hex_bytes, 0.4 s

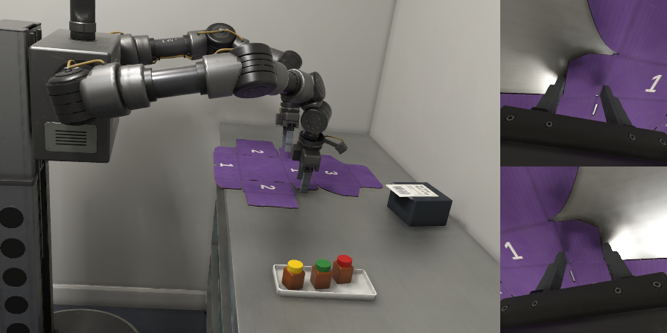R 205 518 1312, -1 98 21, 7 21 -97, 56. L 181 518 1611, 2 98 -21, 8 -21 -97, 56. Base. Camera 543, 4 35 94, 99 -11 0

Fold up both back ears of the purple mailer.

7F96BB6E994F7E97FB80780394C6EF6BA7FB816808800800800
